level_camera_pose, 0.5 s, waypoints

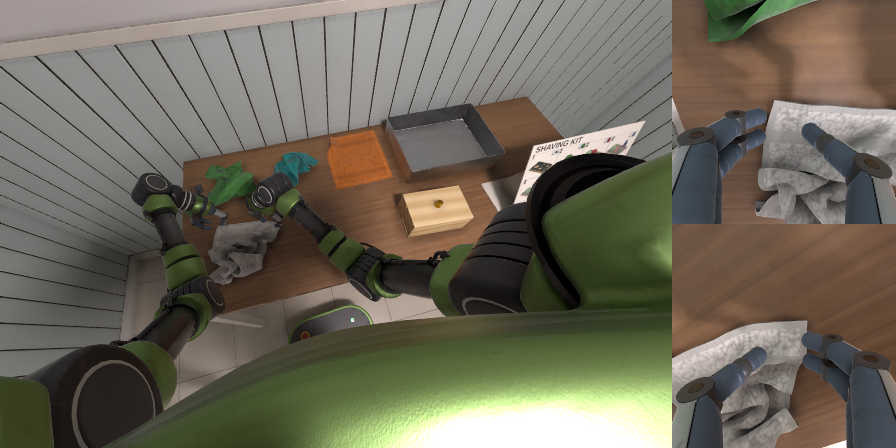R -236 778 382, 0 100 0, 99 0 -17, 34, tips 0 -26 145, 12 25 147, -12 26 147. L -431 779 372, 0 100 0, 99 0 14, 34, tips 0 26 145, 12 -25 146, -12 -25 146. Base. Camera 835, 0 90 43, 100 0 0
R441695346500600500599500483034t500500500i500500500m500500500 L392695343500600500599500514034t500500500i500500500m500500500 B500500500

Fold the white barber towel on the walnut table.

R440704345500600500599500483034i500499500 L395704342500600500599500514034i500499500
